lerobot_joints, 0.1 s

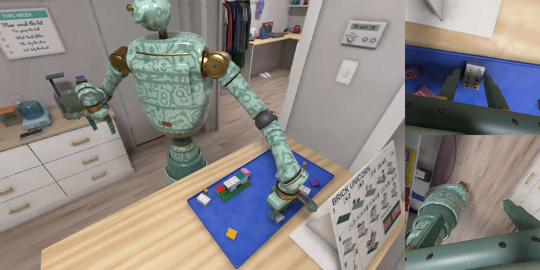R joints -8 47 5 145 161 165 145, 241 -336 148, -3 0 -100, 0 -100 0, 110. L joints 14 47 4 74 81 -110 70, 383 554 31, 1 1 -100, 76 -65 0, 45. Torso joints 374. Base. Camera 826 426 686, -76 -27 -60, -32 95 -3
{"right_j1.pos": -8.0, "right_j2.pos": 47.4, "right_j3.pos": 5.2, "right_j4.pos": 144.8, "right_j5.pos": 160.9, "right_j6.pos": 164.7, "right_j7.pos": 144.8, "right_grip.pos": 100, "left_j1.pos": 13.8, "left_j2.pos": 47.0, "left_j3.pos": 3.9, "left_j4.pos": 73.8, "left_j5.pos": 81.0, "left_j6.pos": -109.6, "left_j7.pos": 70.3, "left_grip.pos": 41, "t1.pos": 374.4, "forward.pos": 0.0, "left.pos": 0.0, "turn_left.pos": 0.0}

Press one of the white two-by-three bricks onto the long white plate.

{"right_j1.pos": -8.0, "right_j2.pos": 47.4, "right_j3.pos": 5.2, "right_j4.pos": 144.8, "right_j5.pos": 160.9, "right_j6.pos": 164.7, "right_j7.pos": 144.8, "right_grip.pos": 100, "left_j1.pos": 13.9, "left_j2.pos": 46.5, "left_j3.pos": 3.7, "left_j4.pos": 72.8, "left_j5.pos": 79.8, "left_j6.pos": -108.1, "left_j7.pos": 69.1, "left_grip.pos": 41, "t1.pos": 374.4, "forward.pos": -0.2, "left.pos": -0.1, "turn_left.pos": 0.0}
